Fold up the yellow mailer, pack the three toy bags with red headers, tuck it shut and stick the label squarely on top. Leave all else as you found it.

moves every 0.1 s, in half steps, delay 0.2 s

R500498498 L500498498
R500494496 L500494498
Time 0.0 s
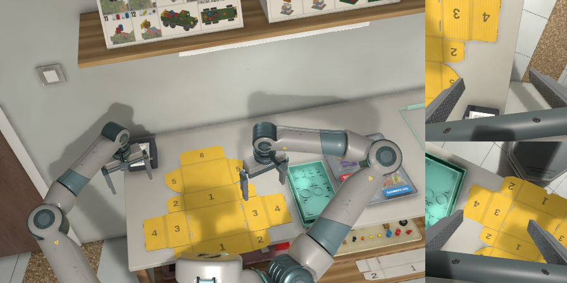C548 R523816471500600500409500458128e606763456 L407829492500600500409500458128e366773418

R500484496e498486502 L500486496e502490504
R498470496e496472502 L500470496e502474502
R498454498e496456502 L500454496e502460502
R498440496e496448502 L498440496e504450502
R500436498e496444502 L498436498e504446504
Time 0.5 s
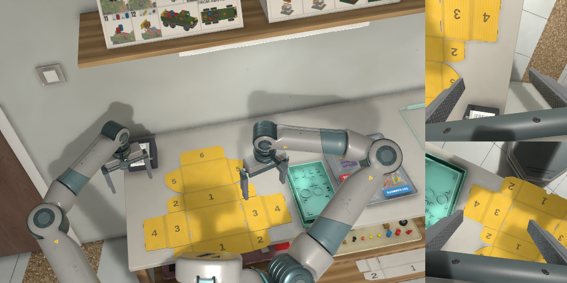C548 R524814471500600500409500458128e606761456 L407828492500600500409500458128e366772418

R500434498e496442502 L500436498e504444504
R500438498e498442502 L500440498e504444504
R500440498e498442502 L500442498e502446504
R498438496e496440502 L500438496e502444502
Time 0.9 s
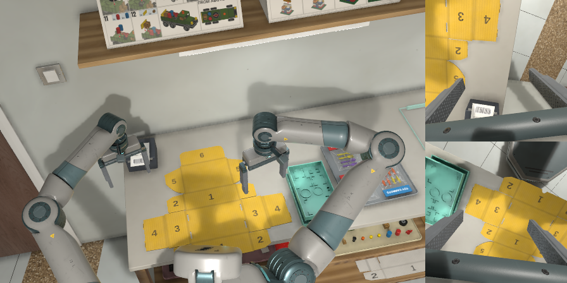C548 R524804471500600500409500458128e606752456 L407818492500600500409500458128e366763418

R498440496e496442502 L500438496e502444502
R498440496e496444502 L500440496e502446502
R500444498e498446502 L498444498e502448504
R500442498e498444502 L498444498e502448504
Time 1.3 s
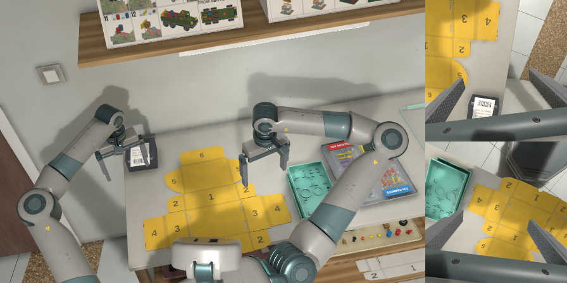C548 R523795471500600500409500458128e606743456 L407808492500600500409500458128e366753418

R500444498e498444504 L498444498e502446504
R498440496e496442504 L500440496e502444504
R498442496e498442504 L500442496e502444502
R498450496e498444504 L500450496e500448504
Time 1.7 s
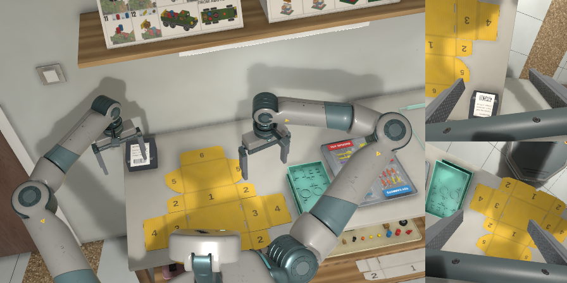C548 R524786471500600500409500458128e606734456 L407799492500600500409500458128e366744418

R500464496e498458502 L500464496e500462504
hold
hold
R500496498 L498496498
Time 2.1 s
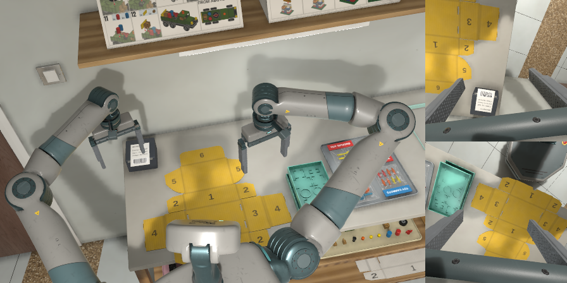C548 R523778471500600500409500458128e606725456 L407791492500600500409500458128e366736418

hold
hold
hold
hold
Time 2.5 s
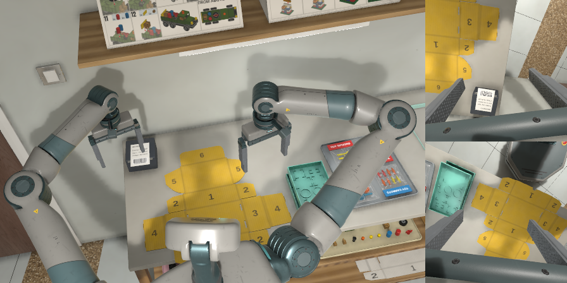C548 R524777471500600500409500458128e606724456 L407791492500600500409500458128e366735418

B498496500
B493488499
B486477499
B478467498
B473457497
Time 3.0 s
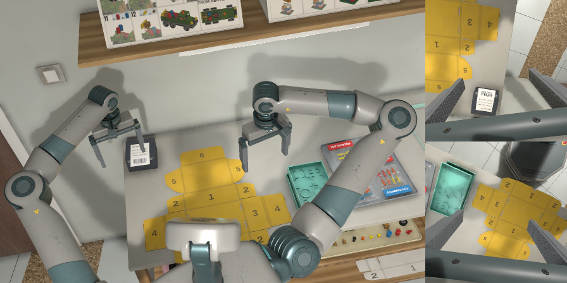C548 R525777471500600500409500458128e608724456 L408791492500600500409500458128e368735418

B468450496
B466445497
B464443497
B464443497
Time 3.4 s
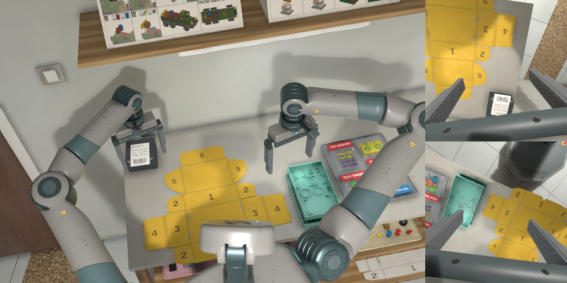C548 R546777467500600500409500458128e629724452 L429790490500600500409500458128e388734416

B465446496
B468450497
B473457497
B478465498
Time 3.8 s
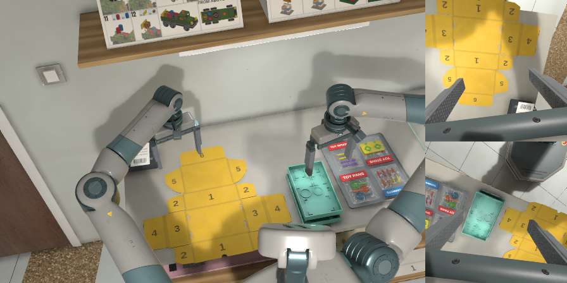C548 R575777464500600500409500459128e657724448 L458790487500600500409500459128e416735414

B484475498
B491485499
hold
hold
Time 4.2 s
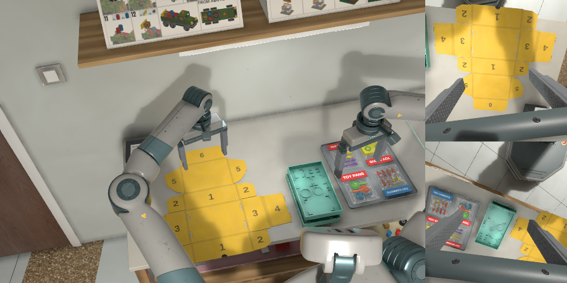C548 R594777461500600500408500460128e675724445 L477790485500600500408500460128e434735412

hold
hold
hold
hold
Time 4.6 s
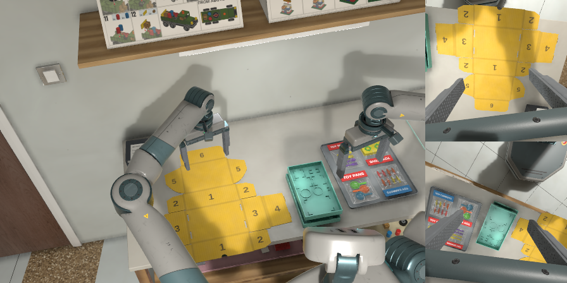C548 R594777461500600500408500460128e676724444 L478791485500600500408500460128e436735412

hold
hold
hold
hold
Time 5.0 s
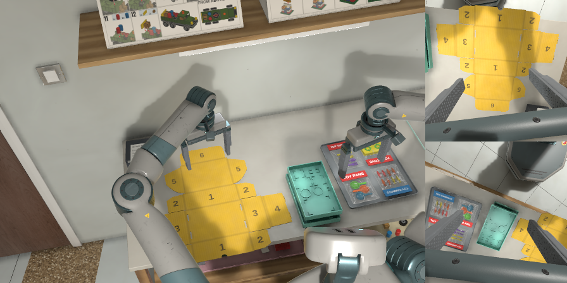C548 R595777461500600500408500460128e677724444 L479790485500600500408500460128e436735412

hold
hold
R465530514500502500488 L472542499500504500488
R429560530500506500500 L442586502500508498500
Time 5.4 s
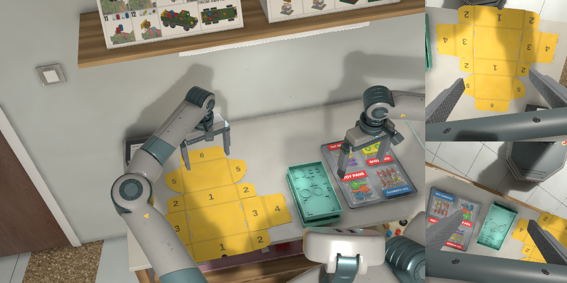C548 R595777461500600500408500460128e677724444 L478791485500600500408500460128e436735412

R398588545500508500500 L416628507500512498500
R387598550500508502500e403488574 L406640508502514496500e452584481
R387600550500508502500e395496575 L408642508502514498500
R390600548500508504500e395502571 L414638505502514498500
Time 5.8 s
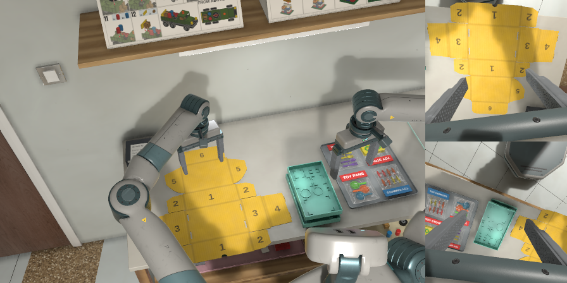C548 R587784464500600500407500462116e670723450 L472801486500600500407500463116e432741411

R390600548500508504500 L416636505502514498500
R389600550502508504500 L412638505502512498500
R387602552502508502500 L410640507502512498500
R387602552502508502500e378536563 L410640505502514500500e489582491
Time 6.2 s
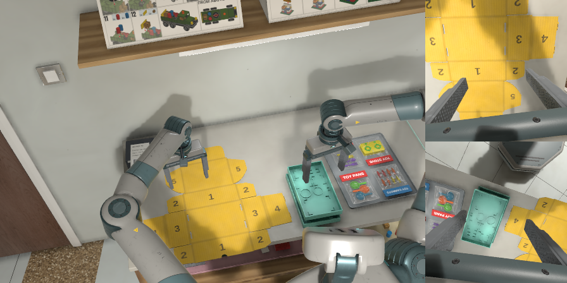C548 R569801473500600499406499466116e653722462 L458824487502600500404502471116e425754408

R387600552502508504500e375542557 L410640505502514500500e495580494
R389600552500508504500e377548551 L416630505504514500500e504576498
R389600552500508504500 L440594502
R389600552500508504500 L466552502502504500500
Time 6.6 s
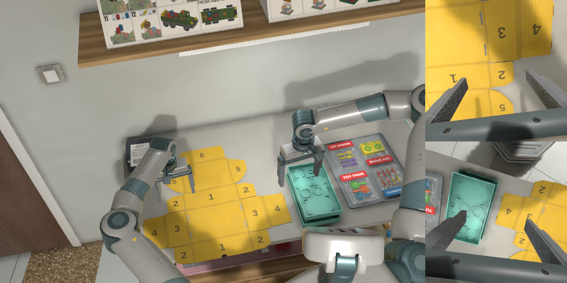C548 R553815480499600499405499470116e633727472 L445844489503600500403503477116e422768406

R389600552502508504500 L488516499
R389600552502508504500
R389600552502508504500
R389600552502508502500e372584511
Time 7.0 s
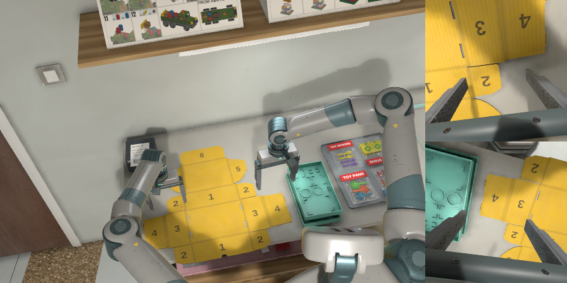C548 R533833489498600498403498475116e614736479 L435859489504600501402504482116e422775405

R389600552502508502500e370590504
R395596549502508504500e379588497
R423568536
R458538521
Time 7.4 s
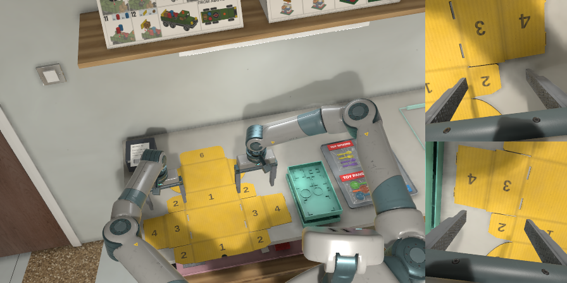C548 R515850498498600498402497479116e594749481 L435859489504600501402504481116e422775405

R485510508502502502500
hold
hold
hold
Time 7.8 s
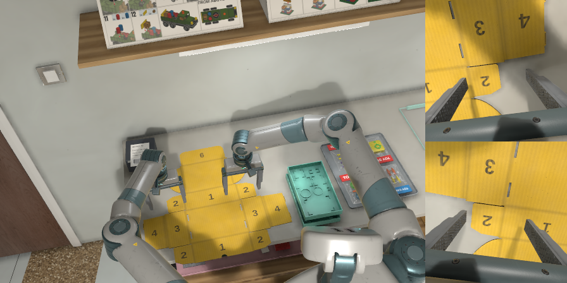C548 R505859502496600499402496481116e584757480 L435859489504600501402504481116e422775405

hold
hold
R504496498 L504496498
hold
hold
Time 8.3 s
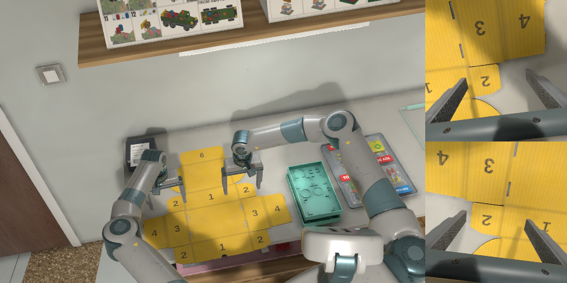C548 R505859502496600499402496482116e583757480 L435859489504600501402504481116e422775405

hold
hold
R500512500 L502512498
R500526500 L502526498
R502540500 L502538498
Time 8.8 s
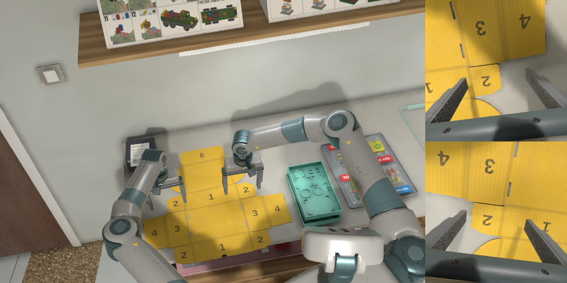C548 R505858502496600499402496482116e584757480 L435859489504600501402504481116e422775405

R500542498 L502540500
R496530496 L508528501
R489514495 L514516501
R489506495 L514508501
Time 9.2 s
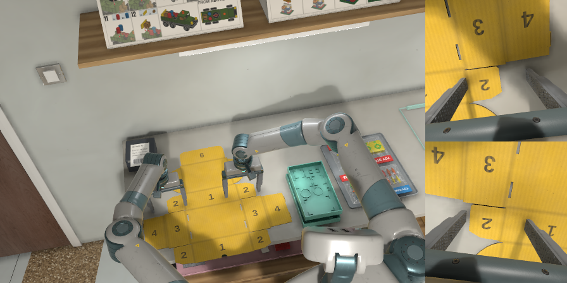C548 R505864502496600499402496482116e583760480 L436865489504600500402504482116e423778406

hold
hold
hold
hold
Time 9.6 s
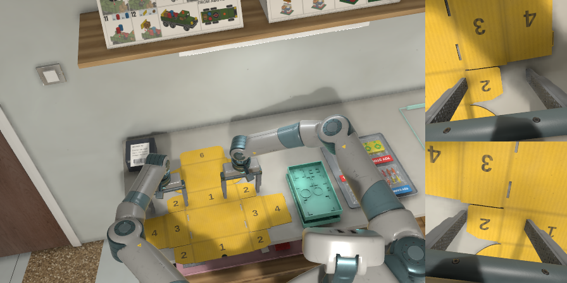C548 R504865502498600500402498482117e580761480 L436865489502600500402502481117e424779406

R485500495 L510500499501502494500
R471496493499500506500 L508496499501502492500
R455496491 L508494499
R444496488 L506496499501500494500
R444496488
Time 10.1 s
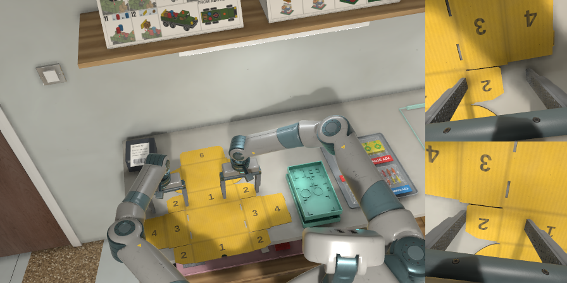C548 R503865502497600500402497482117e579762480 L436865489503600501402503482117e424779406

R450498487 L504498500502500500500
R469498491500500502500 L504500500
R485500494500500500500 L504500500500500502500
R496494496 L504494500
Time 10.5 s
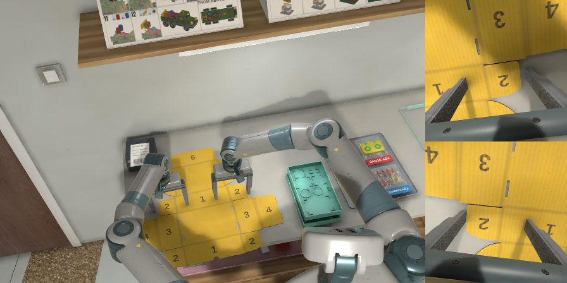C548 R495865501496600499402496482116e573763478 L437865490505600501402505482116e423779406

R498486498 L506486499
R496470496 L508470499
R491456495 L514456499e503476508
R483446494500500504500 L522446500502502496500
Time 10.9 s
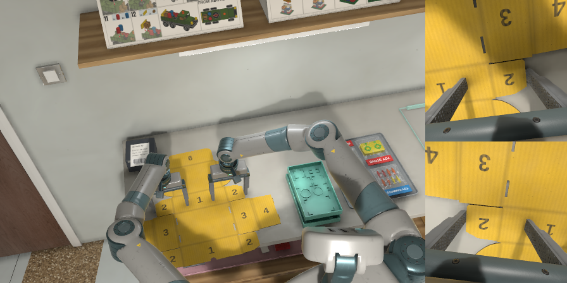C548 R493864500497600499402496482117e571764477 L437865490503600501402503481117e424778406

R479446494501500506500 L526446501501500492500
R496472496 L508472499502500496500
R516504500500500500500e506502501 L487506495500500500500
R526538503e502518502 L477540492
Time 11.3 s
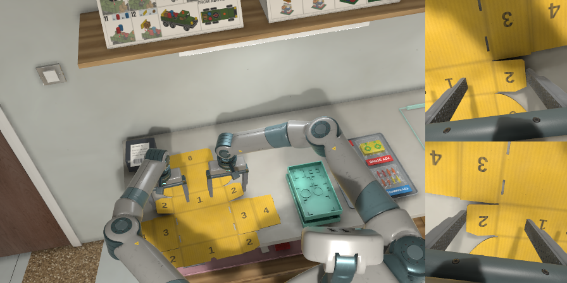C548 R491857500496600499402496482117e571760477 L438857490504600501402504482117e422774406

R523552504e496532500 L481554494
R506544499 L498542496
R492526497 L512522501
R487502495500500502500 L516500500
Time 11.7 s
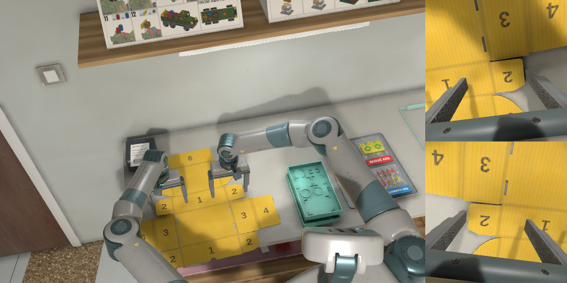C548 R493861500496600499402496482116e572760478 L436861489504600501402504482116e422776405

R489484495500500504500 L514484499500500498500
R489466495499500510500 L514466499501500490500
R485450495498500518500 L518452500504500481500
R481442494497500526500 L523444504505502475500
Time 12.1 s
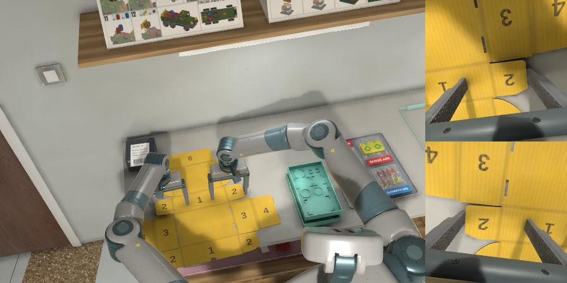C548 R492864500496600499402496482117e571762477 L437863490504600501402504481117e423778406

R477440494495500531500 L528440503505502471500e491490493
R473442493493500533500 L531442505505500467500e493490493
R471446493493500531500 L533446505505500467500e495498494
R477458494495500529500 L526458503505500471500
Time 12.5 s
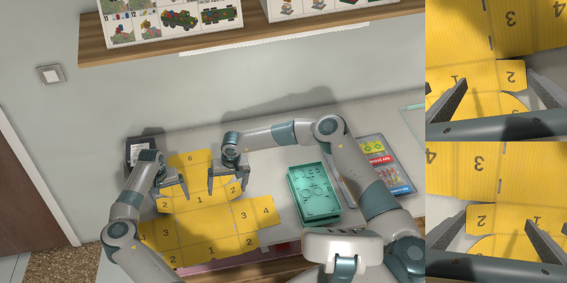C548 R490856500485599498403485482117e577759479 L439856490514599503403515482117e420776404

R483472496496500523468 L520472500506500477468
R489490495498500516500 L514490499505500485500
R489504495499500508460 L514506499501500492460
R485516494498500504468 L518516500500500496468
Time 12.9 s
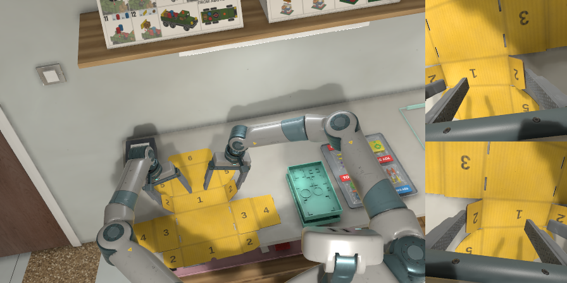C548 R486849499470595495406469483105e585758481 L444849491530595506406531483096e419776402

R479524494500500502461 L523522504500500498470
R471530493500500500500 L531530505
R465536492500500500494 L539536506500500502494
R463540492502500496500 L541542504500500504500
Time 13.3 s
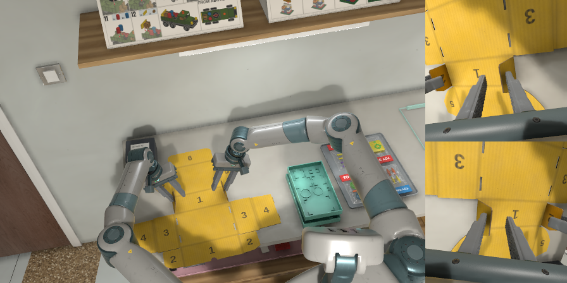C548 R484851498466594494408466483026e585761481 L446851491534594506408534483026e419778402

R467544491501500494500 L537544504499500508500
R475544495503500490500 L528542501499500510500
R485538495503500490500 L518536500499500512500
R492524497 L512524499499500508500
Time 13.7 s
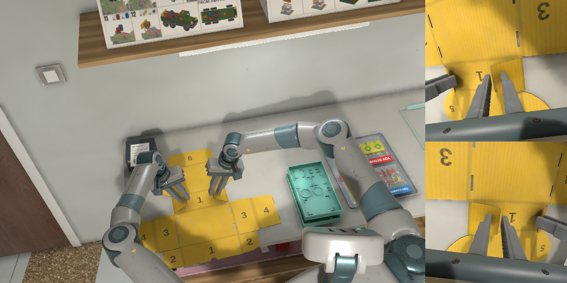C548 R478857497468595494407467483020e577766479 L452857492532594506407533483020e422781404

R498512496502500496500
hold
hold
hold
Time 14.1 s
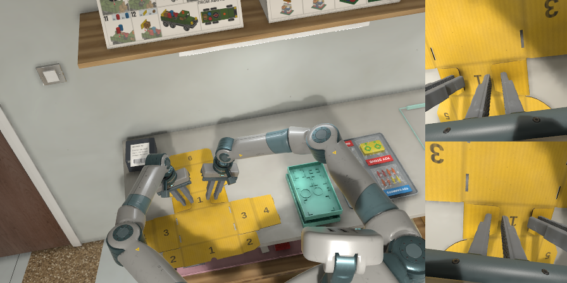C548 R476862497473596495406472482020e572768477 L454862493527596506406528483020e424783405

R504456498502500496500 L502456496498500504500e501472506
R513412493501500492500 L495412490499500508500e490440505
R536382478503500488500 L476382466497500512500
R566388455503500488500e543402508 L459388436497500514500
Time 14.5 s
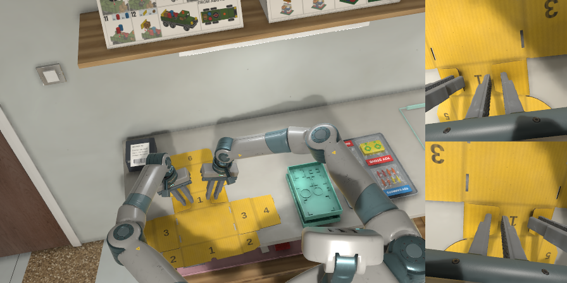C548 R476860497474596495405474482020e571768477 L454860493526596505405526482020e424782406

R585424427503500486500e559414508 L449426401497500514500
R592464404501500486540e555432506 L449464379497500512540
R583506387501500486540e534456502 L464506367497500512540
R570536378500500484540 L479534361495500513540
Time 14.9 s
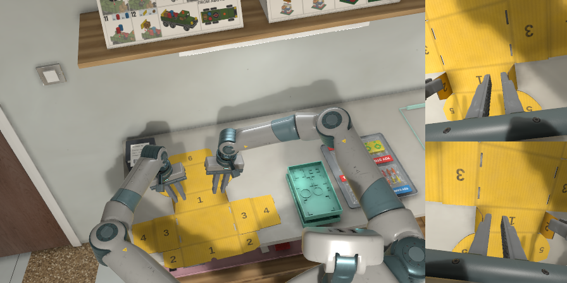C548 R485844490481598497404481482020e577752478 L448844483518598504403519482021e416770399

R557554371500500484540 L496552362495500513540
R553560370501500486540 L502560361495500513540
R551562370503500486540e459506490 L504562361495500513516
R549560376503500486540e455504489 L504560367497500512500
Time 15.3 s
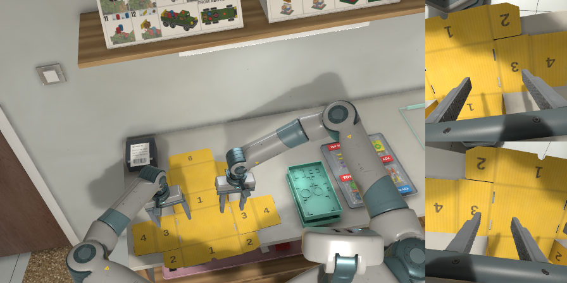C548 R496849471489599498402489482060e581745478 L444849461511599503402511482113e404769384

R535542410501500490540 L504542403497500510500
R521524448499500494520 L502522445
hold
hold
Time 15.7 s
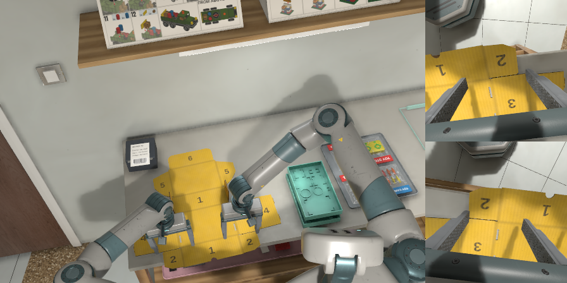C548 R503858453495600500402496482116e575745477 L444858442504600502402505481117e397772371

hold
hold
hold
hold
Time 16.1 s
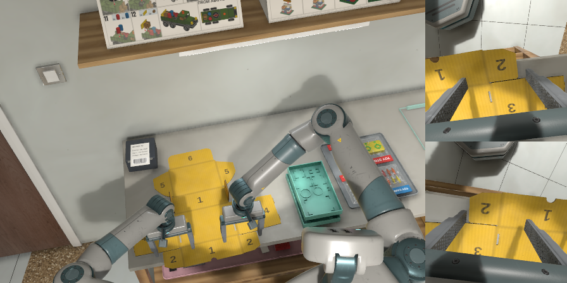C548 R503858452496600499402496482116e574746477 L444859441504600501402504481117e397772370

hold
hold
R504498500
hold
R506498499
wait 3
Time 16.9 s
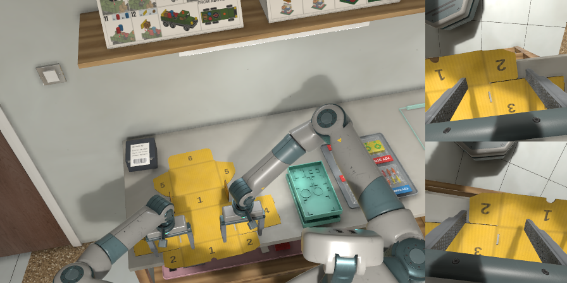C548 R503858452496600499402496482116e574746477 L444858441504600501402504481117e397772370

hold
R506510497500498500500 L509510493
R510524497500496500500 L515520488500498500500
R510536497 L517534488500496500500e505514508
R506538497500496500500 L513536493
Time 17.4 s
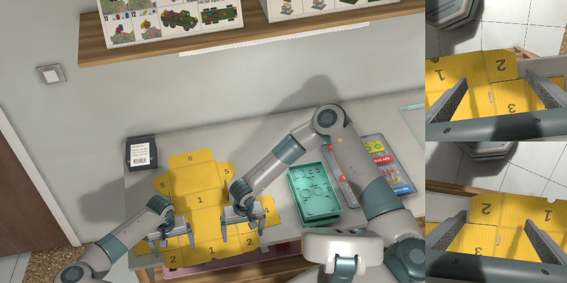C548 R504859452496600499402496481116e574746477 L445859440504600501402504481117e397773370

R498526496 L514528497
R491514495 L514516499500498500500
L514504501
R494498497
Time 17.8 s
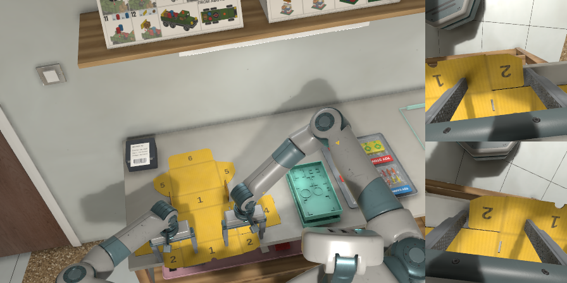C548 R504865451497600499402496479116e573750477 L447865439504600501402504480117e397775371

R498492498 L508494499
R498484498 L506484499
R496470498 L508470501
R492458497 L512456501
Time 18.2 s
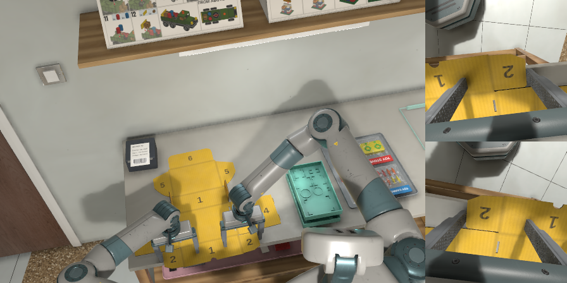C548 R503865451497600499402497479116e572750477 L448865439503600501402503479117e398775372

R483448494501500506500 L522448502502500496500
R481448494499498508500 L526448503501500494500
R496472498499500506500 L508472499
R516504502500500500500e508504503 L487504495500500500500
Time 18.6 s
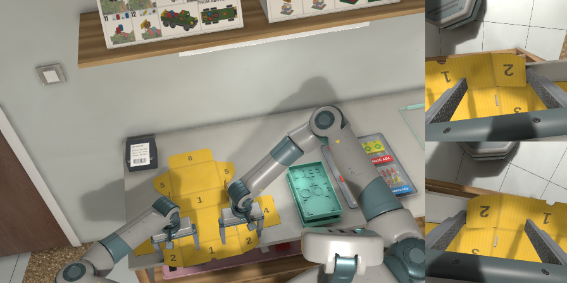C548 R502859451496600500402496479117e573747476 L449859439504600501402504479118e398773372

R527538505e505524506 L477538494
R522554502e496532504 L481552496
R506544499 L500544498
R494526497 L512524501
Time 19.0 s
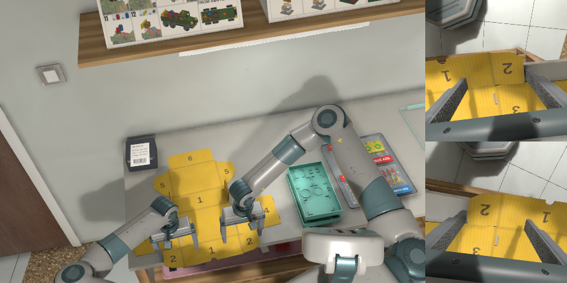C548 R503859451496600499402496479116e574746477 L447860439504600501402504479117e397772371

R489502495500500502500 L516502502
R492484497498500504500 L514486501502500496500
R490466497497500510500 L514466501503500490500
R485452495496500519500 L518452502504500481500
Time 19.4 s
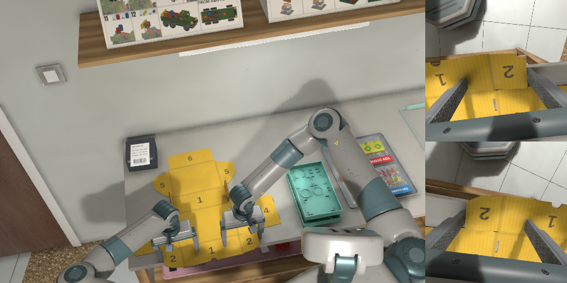C548 R503864451496600499402496479116e572750477 L448864439504600501402504479117e398775371

R481442494495500525500 L523442504505502475500
R477440492495500531500 L529440505505502471500
R473442493493500533500 L531442505507500469500e487490469
R473446493493500533500 L533446505507500469500e489494473
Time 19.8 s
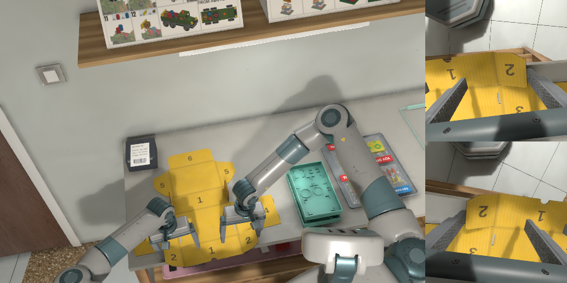C548 R501857451488599497403487479116e577747478 L450857440513599503403513479117e396774368

R477458494495500529500 L526458503507500471500e489498471
R485472495494500523468 L520472502505500475467
R489492495497500514500 L516490502
R490506497499500508460 L514504503501500492460
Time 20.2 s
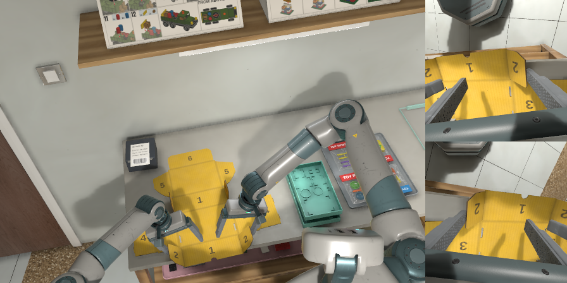C548 R497849450471596494407471480116e587746480 L454850440529596506406529480116e394772363

R485516495498500504468e484516500 L519516504500500498468
R481522496500500502460 L524522503500500498464
R471530493500500500474 L533530505
R465536490500500500492 L539536506500500500494
